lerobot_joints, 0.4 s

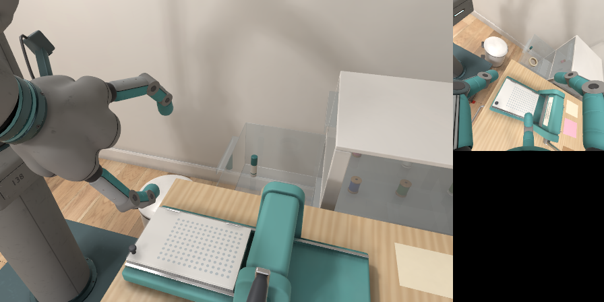R joints 26 3 15 100 43 82 -42, 450 -59 571, 10 70 -71, 99 -2 12, 124, tips 0 -78 179, 60 34 179, -60 34 179. Camera 687 -372 856, -23 74 -63, 96 29 -1
{"j1.pos": 26.4, "j2.pos": 3.3, "j3.pos": 14.9, "j4.pos": 100.0, "j5.pos": 42.6, "j6.pos": 81.6, "j7.pos": -41.9, "grip.pos": 67, "thumb_x.pos": 0.0, "thumb_y.pos": -77.9, "thumb_z.pos": 178.8, "index_x.pos": 59.6, "index_y.pos": 34.4, "index_z.pos": 178.8, "middle_x.pos": -59.6, "middle_y.pos": 34.4, "middle_z.pos": 178.8}

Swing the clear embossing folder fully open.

{"j1.pos": 25.5, "j2.pos": 3.4, "j3.pos": 16.6, "j4.pos": 100.6, "j5.pos": 33.3, "j6.pos": 75.4, "j7.pos": -50.4, "grip.pos": 50, "thumb_x.pos": 0.0, "thumb_y.pos": -63.3, "thumb_z.pos": 178.8, "index_x.pos": 43.6, "index_y.pos": 24.9, "index_z.pos": 178.8, "middle_x.pos": -43.6, "middle_y.pos": 24.9, "middle_z.pos": 178.8}
